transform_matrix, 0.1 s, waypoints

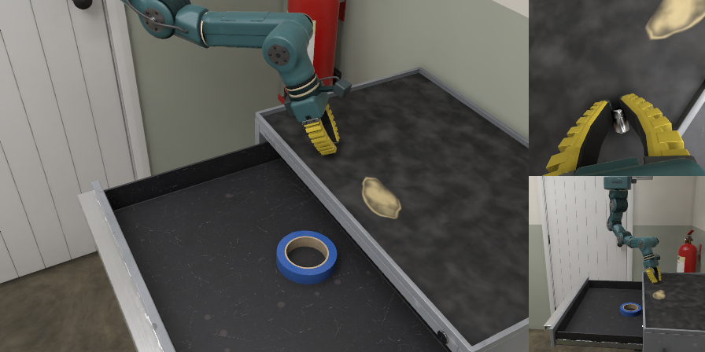R 261 -391 117, 32 -29 -90, -67 -74 0, 11. Base. Camera -286 -1164 812, 35 69 -64, 89 -45 0
matrix: 0.664 -0.674 0.324 0.261 -0.607 -0.739 -0.293 -0.391 0.437 -0.002 -0.899 0.117; gripper: 0.011
base: 0.000 0.000 0.000

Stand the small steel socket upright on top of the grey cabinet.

matrix: 0.664 -0.672 0.327 0.261 -0.605 -0.740 -0.292 -0.392 0.438 -0.004 -0.899 0.118; gripper: 0.030
